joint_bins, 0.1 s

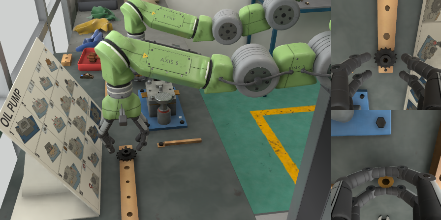R joints 13 4 55 47 131 134 117, 549 -304 14, 0 0 -100, 100 1 0, 0, tips 18 -5 130, 18 4 130, -18 4 131, -18 -4 131. L joints -9 19 50 35 49 -132 -122, 608 118 51, 0 0 -100, 100 1 0, 53, tips 19 35 147, 18 -34 147, -18 -35 147, -18 35 147. Torso joints 817. Base. Camera 584 834 606, -10 -84 -54, -99 12 -2

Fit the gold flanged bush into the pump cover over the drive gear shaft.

128 127 136 126 122 137 122 0 128 127 129 128 129 129 128 129 129 128 127 129 128 128 128 128 128 128 128 108 128 128 128 128 128 128 128 128 128 128 128 128 128 128 128 128
